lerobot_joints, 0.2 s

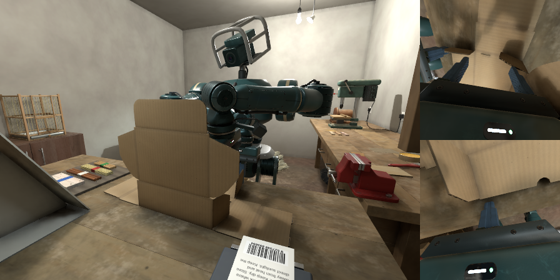R joints 88 -5 -97 86 -96 84 -87, 383 117 17, 8 -1 -100, -1 -100 0, 0. L joints 91 19 -88 61 -83 102 -52, 546 131 91, -19 2 -98, 98 -7 -19, 90. Torso joints 327. Base. Camera 971 302 298, -87 -44 -23, -45 89 -1
{"right_j1.pos": 88.0, "right_j2.pos": -5.4, "right_j3.pos": -96.7, "right_j4.pos": 86.1, "right_j5.pos": -96.1, "right_j6.pos": 83.8, "right_j7.pos": -87.0, "right_grip.pos": 0, "left_j1.pos": 91.4, "left_j2.pos": 19.2, "left_j3.pos": -88.0, "left_j4.pos": 60.9, "left_j5.pos": -83.5, "left_j6.pos": 101.6, "left_j7.pos": -51.6, "left_grip.pos": 82, "t1.pos": 326.8, "forward.pos": 0.0, "left.pos": 0.0, "turn_left.pos": 0.0}

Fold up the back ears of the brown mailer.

{"right_j1.pos": 88.2, "right_j2.pos": -5.3, "right_j3.pos": -96.8, "right_j4.pos": 84.5, "right_j5.pos": -96.2, "right_j6.pos": 83.8, "right_j7.pos": -89.2, "right_grip.pos": 0, "left_j1.pos": 90.4, "left_j2.pos": 18.5, "left_j3.pos": -88.4, "left_j4.pos": 58.8, "left_j5.pos": -83.0, "left_j6.pos": 102.2, "left_j7.pos": -52.7, "left_grip.pos": 82, "t1.pos": 326.2, "forward.pos": 0.0, "left.pos": 0.0, "turn_left.pos": 0.0}
